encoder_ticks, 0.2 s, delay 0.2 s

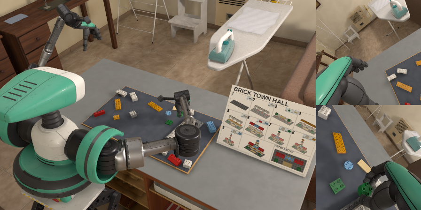R joints 87 49 -90 83 77 -45 12, 632 -207 78, 0 1 -100, 91 42 1, 24, tips 15 26 124, 24 66 125, 6 66 125, -10 41 57, -22 41 52. L joints 97 33 -37 86 54 -114 30, 557 215 446, 0 0 -100, -100 0 0, 96, tips 15 12 123, 21 -106 124, 4 -106 125, -13 -107 122, -28 -104 102. Torso joints 242. Base. Camera -446 -755 1148, 65 41 -64, 47 -88 -8
3041,2609,1024,2988,2930,1541,2186,24,15,26,124,24,66,125,6,66,125,-10,41,57,-22,41,52,3151,2423,1630,3028,2662,752,2394,96,15,12,123,21,-106,124,4,-106,125,-13,-107,122,-28,-104,102,242,0,0,2048

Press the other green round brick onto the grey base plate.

3025,2668,1027,2979,2817,1524,2386,10,16,41,121,23,60,123,6,58,122,-10,43,56,-21,41,51,3151,2423,1630,3028,2662,752,2394,96,15,12,123,21,-106,124,4,-106,125,-13,-107,122,-28,-104,102,242,0,0,2048
